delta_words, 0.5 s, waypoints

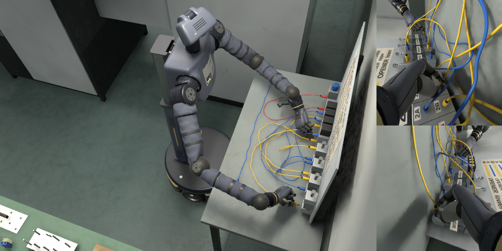R 310 1643 661, 66 70 -25, 36 -1 93, 1, tips 16 35 124, 16 59 126, 7 45 65, -10 42 58, -22 41 53. L 463 1639 1046, 67 69 -26, 36 0 93, 2, tips 15 -34 124, 16 -57 126, 6 -44 65, -10 -43 57, -21 -41 52. Base. Camera 1689, -9 82 56, 99 11 0

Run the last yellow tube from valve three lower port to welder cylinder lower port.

R right 8 up 1 near 2 tipaway 1 ccw 1 tipleft 2 close 1t501514496i502486495m500500498r500501498l501500500 L right 13 up 1 near 5 ccw 1 close 2t501486496i502514495m500499498r500500500l500500500
